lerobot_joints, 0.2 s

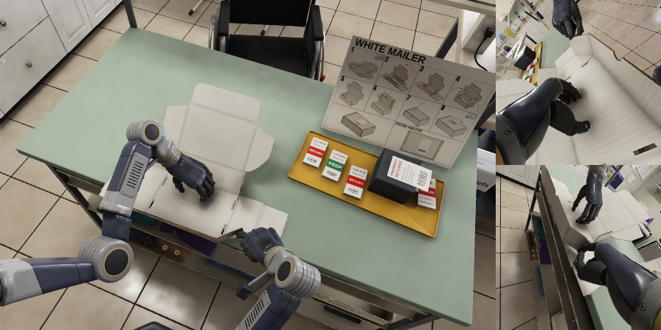R joints 22 19 -2 107 41 -104 -51, 445 -212 876, 6 7 -100, 66 75 9, 0, tips 33 78 95, 29 109 122, 5 40 64, -10 37 59, -22 38 55. L joints -30 54 41 62 5 -106 -86, 546 15 868, 1 0 -100, -1 100 0, 51, tips 15 -13 125, 21 -79 125, 4 -80 125, -12 -81 122, -28 -83 109. Torso joints 549. Base. Camera 159 -271 1753, 51 17 -84, 37 -93 4
{"right_j1.pos": 22.2, "right_j2.pos": 19.1, "right_j3.pos": -1.7, "right_j4.pos": 107.2, "right_j5.pos": 40.8, "right_j6.pos": -104.3, "right_j7.pos": -50.9, "right_grip.pos": 0, "right_thumb_x.pos": 32.7, "right_thumb_y.pos": 77.9, "right_thumb_z.pos": 94.7, "right_index_x.pos": 28.6, "right_index_y.pos": 108.6, "right_index_z.pos": 121.9, "right_middle_x.pos": 5.4, "right_middle_y.pos": 39.8, "right_middle_z.pos": 63.8, "right_ring_x.pos": -9.9, "right_ring_y.pos": 37.3, "right_ring_z.pos": 59.2, "right_little_x.pos": -21.9, "right_little_y.pos": 37.6, "right_little_z.pos": 54.6, "left_j1.pos": -29.8, "left_j2.pos": 53.8, "left_j3.pos": 41.0, "left_j4.pos": 62.2, "left_j5.pos": 5.3, "left_j6.pos": -105.7, "left_j7.pos": -86.2, "left_grip.pos": 54, "left_thumb_x.pos": 14.9, "left_thumb_y.pos": -13.3, "left_thumb_z.pos": 124.9, "left_index_x.pos": 20.8, "left_index_y.pos": -79.3, "left_index_z.pos": 125.3, "left_middle_x.pos": 3.8, "left_middle_y.pos": -80.1, "left_middle_z.pos": 125.4, "left_ring_x.pos": -12.5, "left_ring_y.pos": -81.0, "left_ring_z.pos": 121.8, "left_little_x.pos": -27.9, "left_little_y.pos": -83.1, "left_little_z.pos": 108.8, "t1.pos": 548.8, "forward.pos": 0.0, "left.pos": 0.0, "turn_left.pos": 0.0}

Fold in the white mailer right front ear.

{"right_j1.pos": 21.3, "right_j2.pos": 25.6, "right_j3.pos": -3.1, "right_j4.pos": 98.9, "right_j5.pos": 44.0, "right_j6.pos": -106.3, "right_j7.pos": -56.3, "right_grip.pos": 0, "right_thumb_x.pos": 33.2, "right_thumb_y.pos": 78.1, "right_thumb_z.pos": 94.2, "right_index_x.pos": 28.8, "right_index_y.pos": 110.7, "right_index_z.pos": 120.8, "right_middle_x.pos": 5.4, "right_middle_y.pos": 39.8, "right_middle_z.pos": 63.7, "right_ring_x.pos": -10.0, "right_ring_y.pos": 37.3, "right_ring_z.pos": 59.1, "right_little_x.pos": -21.7, "right_little_y.pos": 37.7, "right_little_z.pos": 54.6, "left_j1.pos": -29.9, "left_j2.pos": 52.9, "left_j3.pos": 41.5, "left_j4.pos": 61.9, "left_j5.pos": 5.5, "left_j6.pos": -105.0, "left_j7.pos": -86.3, "left_grip.pos": 51, "left_thumb_x.pos": 17.9, "left_thumb_y.pos": -16.2, "left_thumb_z.pos": 123.9, "left_index_x.pos": 20.8, "left_index_y.pos": -79.4, "left_index_z.pos": 125.1, "left_middle_x.pos": 3.9, "left_middle_y.pos": -81.0, "left_middle_z.pos": 124.7, "left_ring_x.pos": -12.5, "left_ring_y.pos": -80.8, "left_ring_z.pos": 121.7, "left_little_x.pos": -27.9, "left_little_y.pos": -83.1, "left_little_z.pos": 108.7, "t1.pos": 548.2, "forward.pos": 0.1, "left.pos": 0.1, "turn_left.pos": 0.0}
